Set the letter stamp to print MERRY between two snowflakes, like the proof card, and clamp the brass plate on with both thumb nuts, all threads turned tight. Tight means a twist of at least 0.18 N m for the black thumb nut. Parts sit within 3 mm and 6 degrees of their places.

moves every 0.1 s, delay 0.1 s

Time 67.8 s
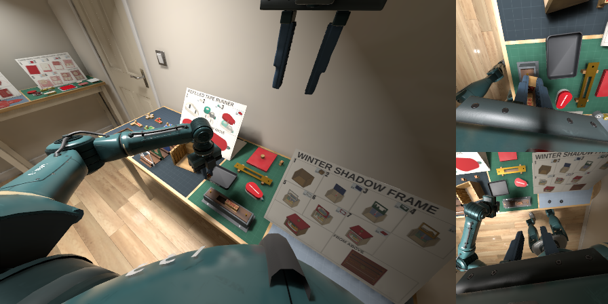C543 R525522306500600500588500453035e586484264 L482621344500600500579500561015e413564314 E515543

B499472545
B499475541
B499478537
B499481531
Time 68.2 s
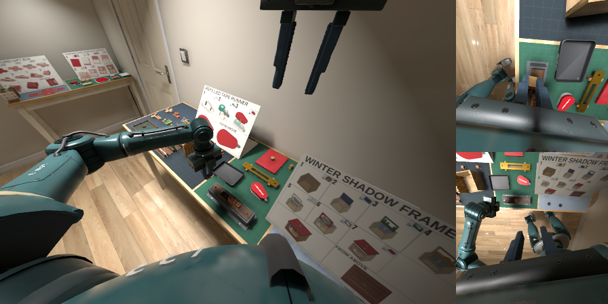C543 R525522306500600500588500453035e586484265 L482621344500600500579500561015e412564313 E515543

B499484526
B499487521
B500491516
B500494509
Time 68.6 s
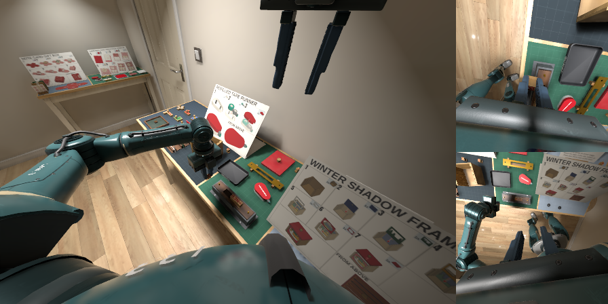C543 R525522306500600500588500453035e586484264 L482621344500600500579500561015e413564314 E515543

hold
hold
hold
hold
